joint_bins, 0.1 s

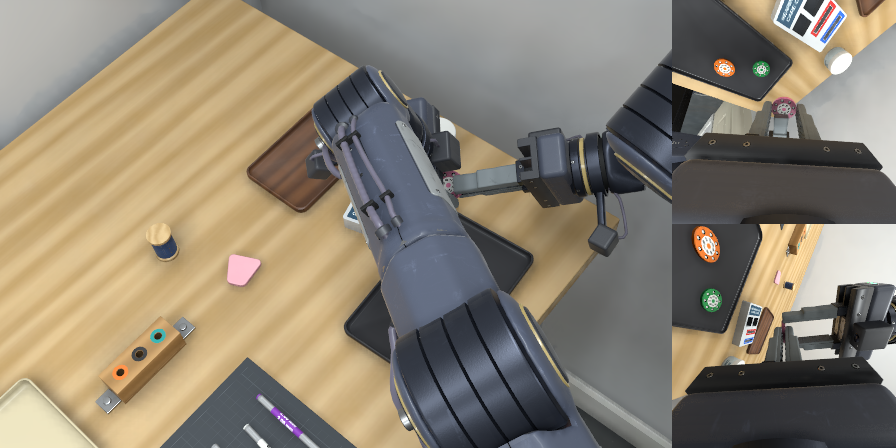R joints -35 57 -72 129 -49 -86 -73, 509 -191 135, 82 47 -32, 12 41 90, 4. L joints -30 64 3 52 7 67 62, 529 -179 139, -15 -44 -89, 56 -78 29, 35. Torso joints 536. Camera 240 301 922, 39 -39 -84, -80 -59 -9

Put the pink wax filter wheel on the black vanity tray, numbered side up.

128 128 128 128 128 128 128 55 128 128 128 128 128 128 128 0 128
